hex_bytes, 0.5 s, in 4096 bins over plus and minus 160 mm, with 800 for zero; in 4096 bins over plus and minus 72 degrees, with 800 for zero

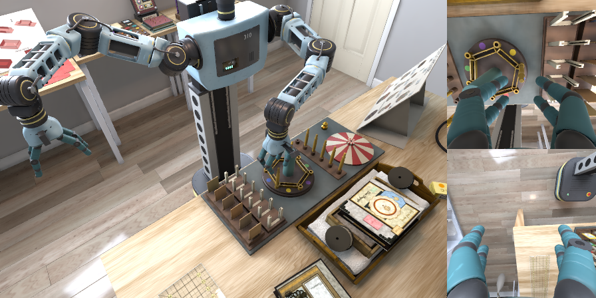R -488 544 537, 0 100 0, 84 0 55, 112, tips 19 -66 131, 19 66 131, -19 66 131, -19 -66 131. L 122 728 641, 0 100 0, -84 0 -55, 42, tips 19 30 131, 19 -29 131, -19 -29 131, -19 29 132. Base. Camera 870, -5 71 70, 100 7 0

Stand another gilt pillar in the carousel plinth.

8008008008008008000008008008008008008008008008008008008006E453350A8008008009B6800800800800800800800800800800800800800800800
